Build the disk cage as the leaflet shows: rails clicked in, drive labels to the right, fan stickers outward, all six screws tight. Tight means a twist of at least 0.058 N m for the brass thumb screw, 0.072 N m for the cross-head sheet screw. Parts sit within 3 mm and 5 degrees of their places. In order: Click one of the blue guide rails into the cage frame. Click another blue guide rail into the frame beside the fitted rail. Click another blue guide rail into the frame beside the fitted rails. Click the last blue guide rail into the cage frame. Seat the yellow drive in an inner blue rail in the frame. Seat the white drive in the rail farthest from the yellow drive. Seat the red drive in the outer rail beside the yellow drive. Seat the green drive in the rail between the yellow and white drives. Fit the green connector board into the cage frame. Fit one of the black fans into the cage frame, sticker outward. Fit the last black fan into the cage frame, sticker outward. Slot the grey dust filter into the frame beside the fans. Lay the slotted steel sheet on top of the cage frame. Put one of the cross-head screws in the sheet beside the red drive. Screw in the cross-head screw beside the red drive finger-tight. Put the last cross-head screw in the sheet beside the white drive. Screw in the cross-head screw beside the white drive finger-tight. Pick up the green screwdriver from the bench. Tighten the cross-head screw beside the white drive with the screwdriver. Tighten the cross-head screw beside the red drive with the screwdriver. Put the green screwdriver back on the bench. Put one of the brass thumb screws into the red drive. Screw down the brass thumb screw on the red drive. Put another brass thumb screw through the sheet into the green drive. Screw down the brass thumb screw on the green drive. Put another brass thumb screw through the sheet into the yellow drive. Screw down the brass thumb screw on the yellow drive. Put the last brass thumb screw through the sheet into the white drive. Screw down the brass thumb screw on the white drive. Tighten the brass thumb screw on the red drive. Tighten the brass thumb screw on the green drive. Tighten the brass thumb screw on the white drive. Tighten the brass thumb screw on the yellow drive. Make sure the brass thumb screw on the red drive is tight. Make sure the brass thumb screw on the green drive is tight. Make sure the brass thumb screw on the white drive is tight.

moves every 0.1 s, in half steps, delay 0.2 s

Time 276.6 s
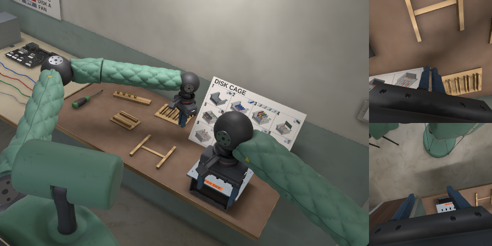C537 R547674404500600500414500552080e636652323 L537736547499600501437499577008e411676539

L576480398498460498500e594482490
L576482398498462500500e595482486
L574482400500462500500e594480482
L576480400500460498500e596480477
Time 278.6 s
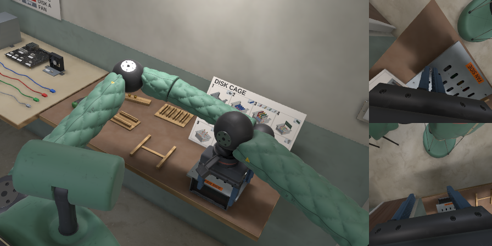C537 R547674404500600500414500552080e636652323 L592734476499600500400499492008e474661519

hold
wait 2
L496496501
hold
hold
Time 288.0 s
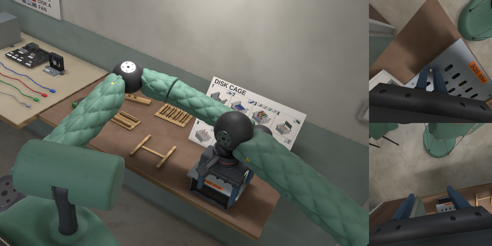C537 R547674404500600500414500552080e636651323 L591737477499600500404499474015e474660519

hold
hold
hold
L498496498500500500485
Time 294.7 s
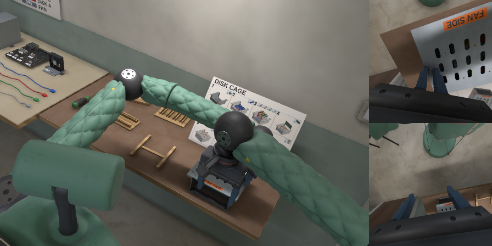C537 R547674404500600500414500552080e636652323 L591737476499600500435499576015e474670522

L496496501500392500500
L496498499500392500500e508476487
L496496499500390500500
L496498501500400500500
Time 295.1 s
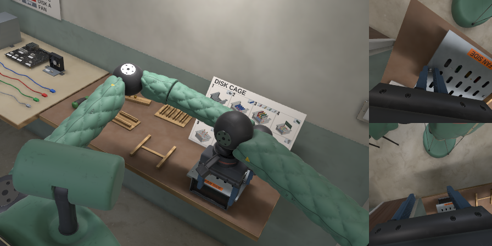C537 R547674404500600500414500552080e636652323 L591737477499600500400499503015e474663520

L496496501500438500500
L496498501500476500500
hold
L498496498
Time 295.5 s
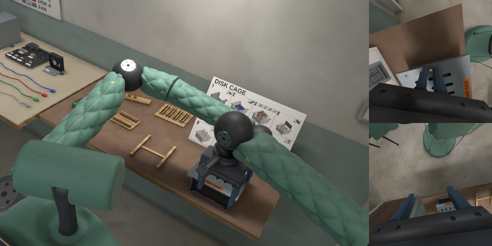C537 R547674404500600500414500552080e636652323 L591737477499600500415499447015e473660519

L498496498500502498485
hold
L498496500500500500500
hold
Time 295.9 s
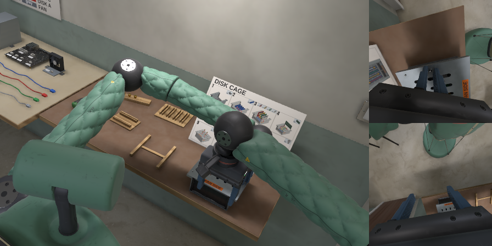C537 R547674404500600500414500552080e636652323 L591737477500600500415500447015e473660519

L498496498500508500500e510504497
L498496498500546500500e510516500
L498498498500588500500
L498498498500604500500e510544511
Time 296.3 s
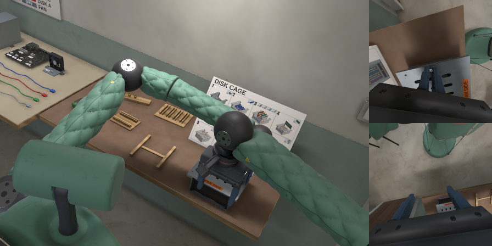C537 R547674404500600500414500552080e636652323 L591737477499600500412499453008e474660519

L498498498500610500500
L498498498500610500500e511540508
L498498498500610500500
L497498496500606500500e509538507
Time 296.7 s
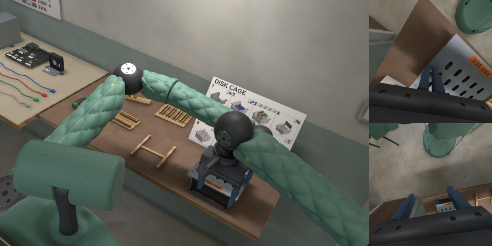C537 R547674404500600500414500552080e636651323 L591737477499600501405499530008e474667521

L495498497498608500500
L495498497498610500500e509536505
L495498497500608500500
L495498497500608500500e509530503
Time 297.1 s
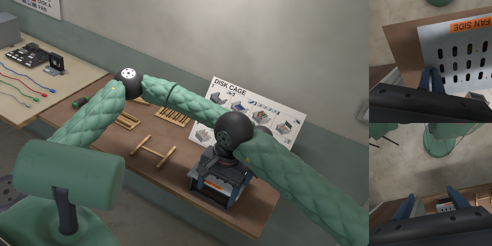C537 R547674404500600500414500552080e636651323 L592737477500600500458500591008e474674523

L494498499500608502500
L494498499500610502500
L494498499500610500500e510526500
L494498499500610500500
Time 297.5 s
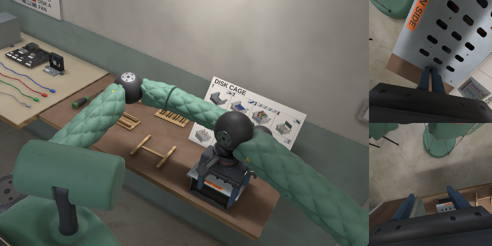C537 R547674404500600500414500552080e636651323 L592737476500600500539500592008e474679524

L494498499502608500500
L494498501502606500500e508526501
L494498501500608500500
L494498501500608500500e510522499
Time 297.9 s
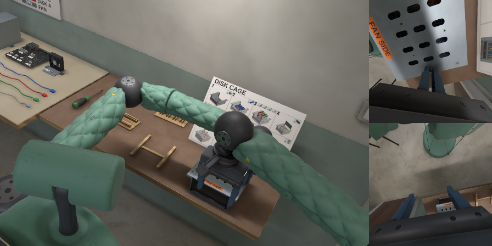C537 R547674404500600500414500552080e636651323 L591737476501600500595499533008e474683525

L494498501502608500500
L494498503502608500500e510522499
L496498503500610500500
L496498503500608500500e508522499
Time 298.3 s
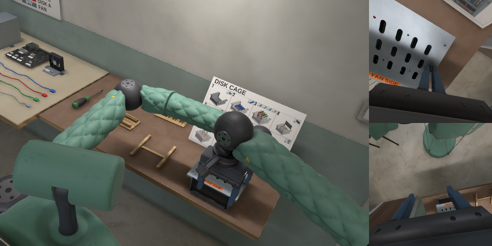C537 R547674404500600500414500552080e636651323 L591737476501600500588499452008e474687526

L496498503500606500500
L496498503502606500500e510514497
L496498503502574500500
L498498500500528500500
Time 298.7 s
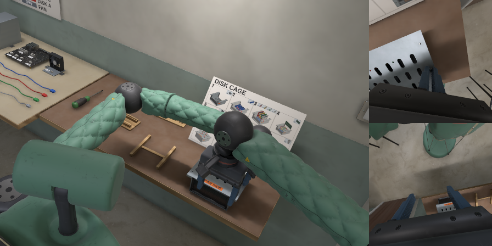C537 R547674404500600500414500552080e636652323 L591737476500600499524499403008e475690526

hold
hold
L498498500500500498510
L498498500500500498507
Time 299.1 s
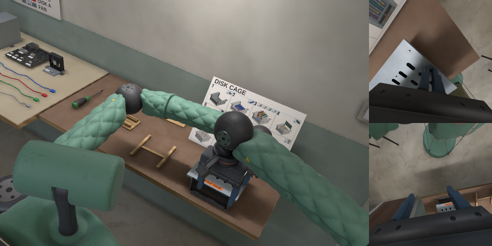C537 R547674404500600500414500552080e636652323 L591737476499600499502499400008e475690526

hold
hold
L496498499500496500500
L496498499500462500500
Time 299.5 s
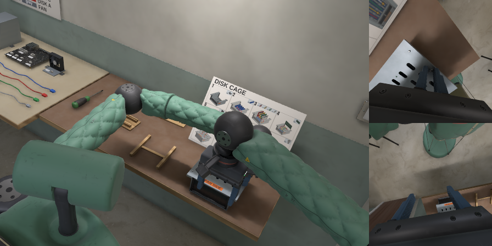C537 R547674404500600500414500552080e636652323 L591737476500600499502499400014e475690526

L498498498500418500500e506498497
L498498498500396500500
L495498497500392500500e507490495
L496498499500390500500
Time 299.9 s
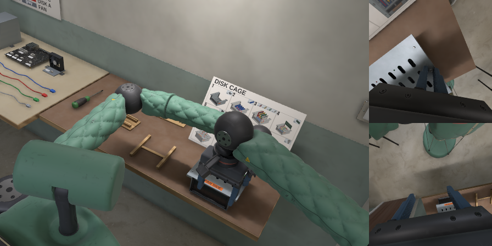C537 R547674404500600500414500552080e636651323 L591737476500600499542499409015e475689526

L497498496500394500500e507492495
L497498496500392500500
L499498496500390500500e507494495
L500498498500390500500e505490495
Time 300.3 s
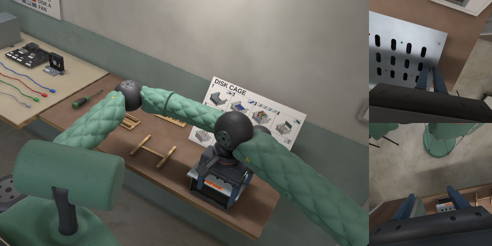C537 R547674404500600500414500552080e636652323 L591737476500600500592500460015e474686526

L500496498500390500500
L500496498500392500500e505492495
L498496500500392498500e507484493
L498496500500390498500
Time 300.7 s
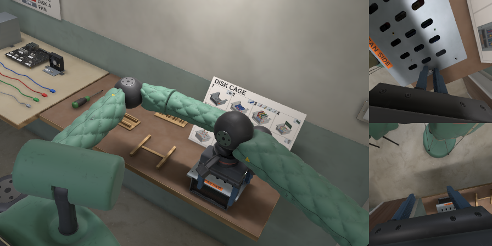C537 R547674404500600500414500552080e636652323 L591737476500600500586500551015e475682525

L498496500500392500500e509488493
L498498500500392500500
L498496500500392500500e507486493
L498496502500390500500
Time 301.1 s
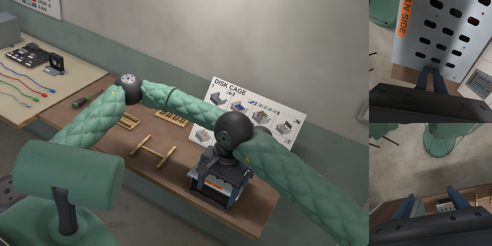C537 R547674404500600500414500552080e636652323 L591737476500600501521499598015e474677524

L498496502500390500500e509482491
L496496501500392498500
L496496501500392498500e507480491
L496498501500392500500
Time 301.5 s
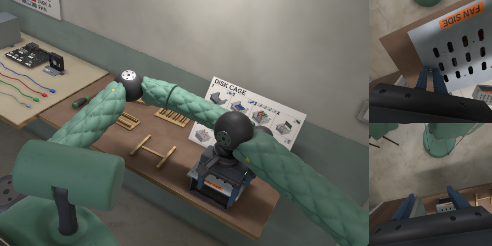C537 R547674404500600500414500552080e636652323 L592737477499600501441499581015e474671522

L496496499500394500500e506478489
L496496499500392500500
L496496501500392500500
L496496501500392498500e506478489
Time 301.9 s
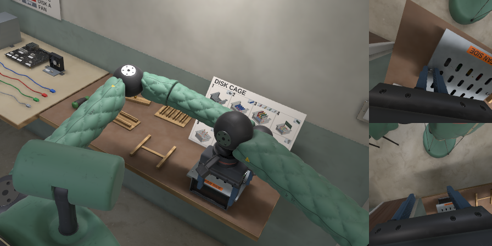C537 R547674404500600500414500552080e636652323 L591737477499600500401499511015e474665520

L496496501500418498500
L496496499500462500500
hold
hold
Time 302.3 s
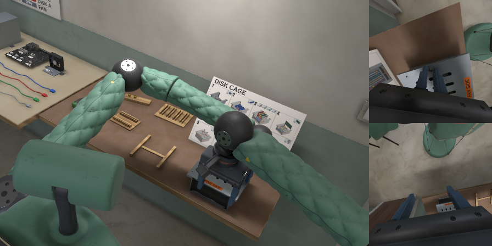C537 R547674404500600500414500552080e636651323 L591736477500600500415500447015e473660519

L498496500500502500485
hold
hold
hold
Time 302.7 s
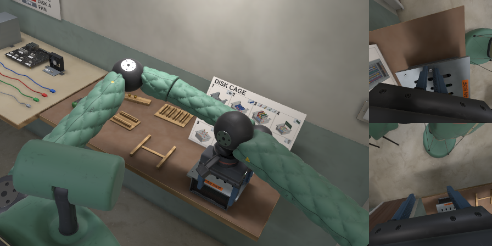C537 R547674404500600500414500552080e636651323 L591737477499600500416499446010e474660519

hold
L498498500500528498500
L498498500500574498500e509530507
L498498500500600500500
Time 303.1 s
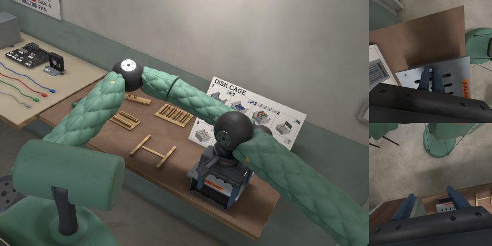C537 R547674404500600500414500552080e636651323 L591737477499600500411499454008e473661519

L498498498500608500500
L498498498500610500500e511538506
L498498498500610500500
L498498498500608500500e509538507
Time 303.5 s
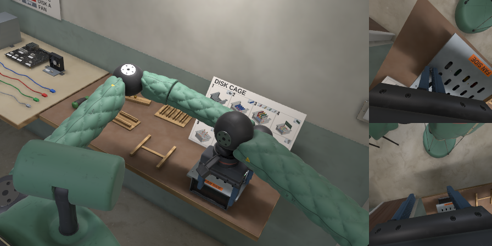C537 R547674404499600500414500552080e636651323 L591737477500600500405500531008e474667521

L498498498500608500500
L495498497500610500500e511536504
L495498497500608500500
L495498497500610500500e510530502
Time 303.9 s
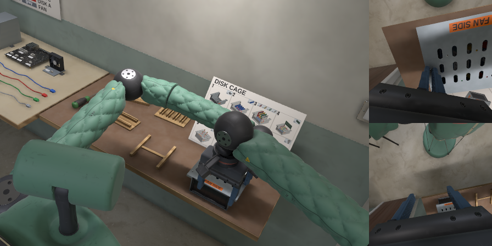C537 R547674404500600500414500552080e636651323 L592737477500600500450500586008e474672523

L496498499500606502500
L494498499500610502500e512530500
L494498499500608500500
L494498499500606500500e510528500
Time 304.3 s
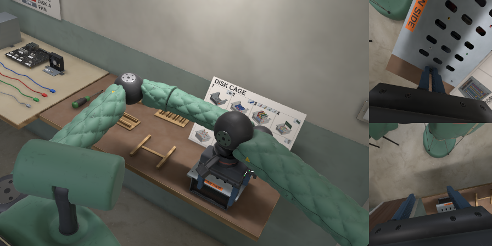C537 R547674404500600500414500552080e636651323 L592737476500600500541500591008e474679524

L494498499500610500500
L494498499500608500500e508526501
L494498501500608500500
L494498501502608500500e510520499
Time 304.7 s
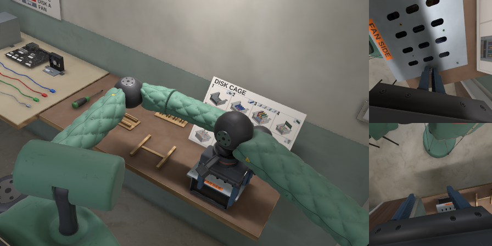C537 R547674404500600500414500552080e636651323 L591737476501600500591499541008e474682525

L494498501502606500500
L494498501500606500500
L494498503500610500500e508520499
L496498503500608500500
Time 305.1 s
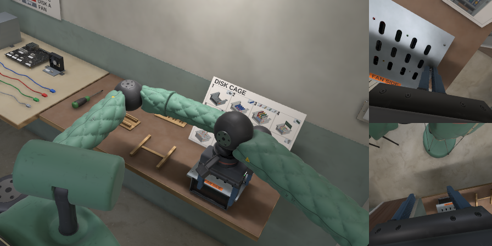C537 R547674404500600500414500552080e636651323 L591737476501600499587499450008e474688526

L496498503502606500500
L496498503502608500500e512516496
L496498503500586500500
L496498501500542500500
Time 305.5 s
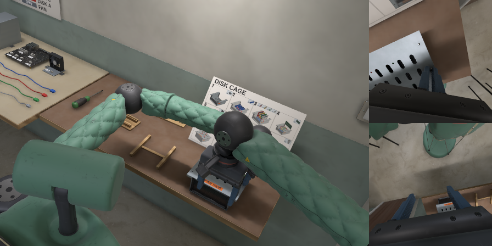C537 R547674404500600500414500552080e636651323 L591737476500600500521500402008e475690526

hold
hold
L498498500500500500510
L498498500500500500507
hold
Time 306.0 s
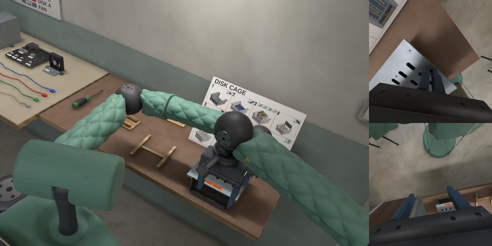C537 R547674404500600500414500552080e636651323 L591737476500600499502499400008e475691526

hold
L496498499500494500500
L498498498500460500500
L498498498500418500500e504496497
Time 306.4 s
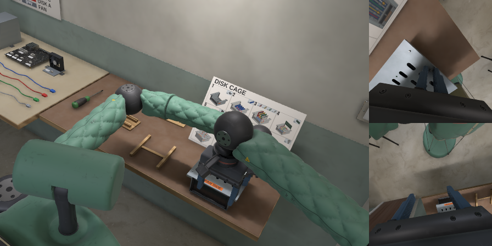C537 R547674404500600500414500552080e636651323 L591737477500600499503499400015e475691526

L496498499500398500500
L496498499500394500500e507490495
L498498498500392500500
L497498496500390500500e507492495
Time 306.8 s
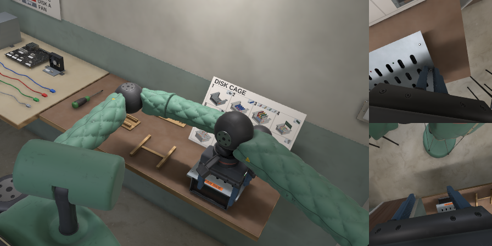C537 R547674404500600500414500552080e636651323 L591737476500600499561499421015e475688526

L497498496500390500500
L498498498500390500500e507492495
L498498498500392500500
L500496498500390500500e509488493
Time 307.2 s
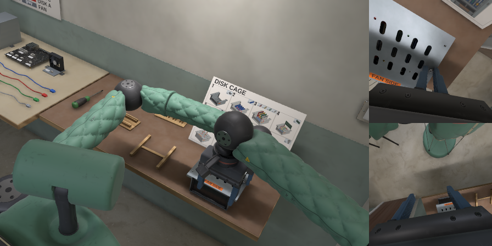C537 R547674404500600500414500552080e636651323 L591737476500600500600500492015e474685525

L500496498500392500500
L500496498500390500500e505490495
L498496500500390498500e505488495
L498496502500392498500e507484493
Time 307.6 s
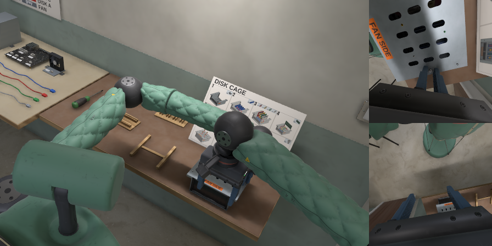C537 R547674404500600500414500552080e636652323 L591737476500600500573500569015e475681524

L496498501500390500500
L498496500500390500500e507486493
L498496500500390500500
L498496500500390500500e505486493
